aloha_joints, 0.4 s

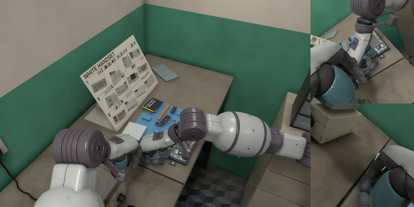R joints 30 50 -9 119 44 -66 13, 643 -340 5, 7 2 -100, 96 27 7, 0, tips 24 46 134, 27 69 136, 9 54 92. L joints 81 11 -52 97 70 -85 -20, 641 -190 154, 0 0 -100, -2 100 0, 30, tips 21 -33 153, 30 -83 155, 6 -83 154. Torso joints 465. Base. Camera 368 144 786, 35 -66 -66, -88 -47 0
[1.416, 0.190, -0.910, 1.702, 1.219, -1.483, -0.342, 0.25, 0.021, -0.033, 0.153, 0.030, -0.083, 0.155, 0.006, -0.083, 0.154, 0.530, 0.876, -0.157, 2.070, 0.776, -1.160, 0.232, 0.00, 0.024, 0.046, 0.134, 0.027, 0.069, 0.136, 0.009, 0.054, 0.092, 0.465, 0.000, 0.000, 0.000]

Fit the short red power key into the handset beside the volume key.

[1.416, 0.190, -0.910, 1.701, 1.219, -1.483, -0.342, 0.25, 0.021, -0.033, 0.153, 0.030, -0.083, 0.154, 0.006, -0.083, 0.154, 0.530, 0.877, -0.156, 2.070, 0.778, -1.161, 0.232, 0.00, 0.025, 0.050, 0.132, 0.028, 0.065, 0.134, 0.009, 0.054, 0.085, 0.465, 0.000, 0.000, 0.000]
